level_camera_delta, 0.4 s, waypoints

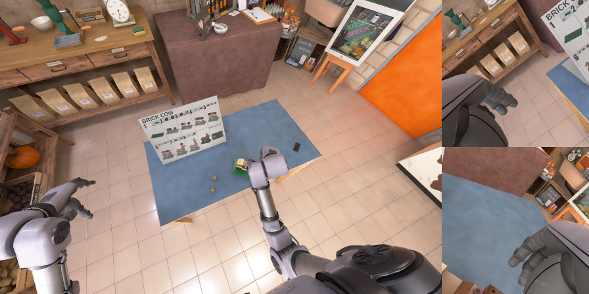R 200 667 281, 0 100 0, 29 0 96, 48, tips 15 11 126, 24 84 128, 5 64 118, -11 40 66, -27 38 59. L -456 535 80, 0 100 0, 39 0 -92, 96, tips 15 12 123, 26 -105 124, 5 -106 125, -16 -106 122, -40 -102 103. Base. Head -23 62. Camera 842, 0 88 47, 100 0 0

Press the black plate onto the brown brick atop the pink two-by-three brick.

R500500500500500500523t501478497i502521497m500479459r500500500l500501500 E501500
